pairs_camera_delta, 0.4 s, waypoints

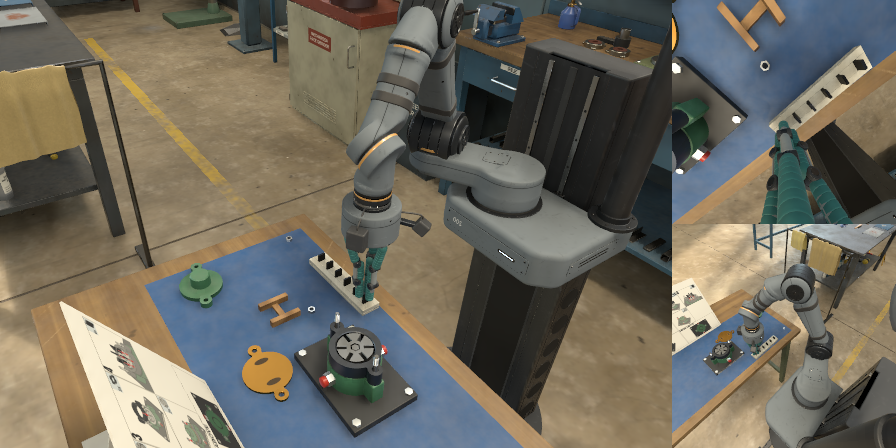R 56 126 989, -2 82 58, -58 -48 66, 8. Base. Camera 1580, 2 -81 -59

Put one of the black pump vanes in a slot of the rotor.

position x=-16 y=-20 z=-112 rotation rx=-14.0 ry=-14.8 rz=+0.6 grip=-8 | base forward=+0 left=+0 turn_left=+0.0
